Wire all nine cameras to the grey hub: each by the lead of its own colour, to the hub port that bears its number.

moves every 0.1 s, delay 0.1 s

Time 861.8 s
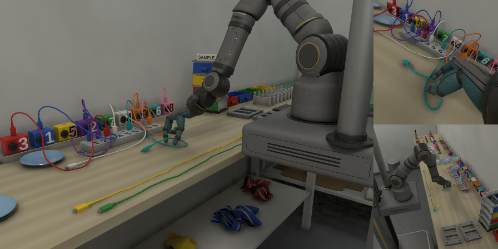C515 R490576489476593471424500565011t513523605i513556606m505537562e559465498

R492473483496525499500
R490473477495533502500
R488478472494535508500
R488485471494534514500
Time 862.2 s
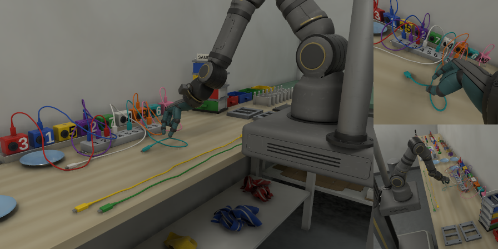C515 R487568484469592475443503582011t513523605i513556606m505537562e558458486

R488495472494528522500
R488504474493522528500
R488511478492515530500
R488515483492510528500
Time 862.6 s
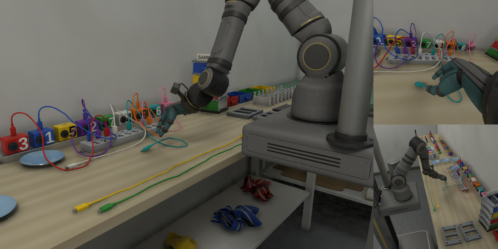C515 R482567475440578482471499596011t513523605i513556606m505537562e548463483

R491514489494505521500e471537516
R495512494496502513500
R498508497
hold
